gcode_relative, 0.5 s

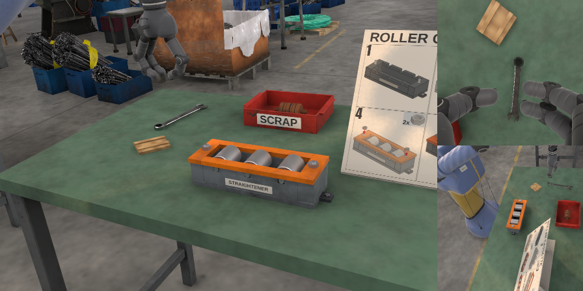R 860 216 993, 1 1 -100, -17 98 0, 30, tips 0 -28 159, 15 26 160, -15 25 160. Base. Camera 212 -725 1306, 59 69 -42, 73 -68 -8

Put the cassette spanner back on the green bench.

G91 G1 X-1.7 Y-0.6 Z2.1
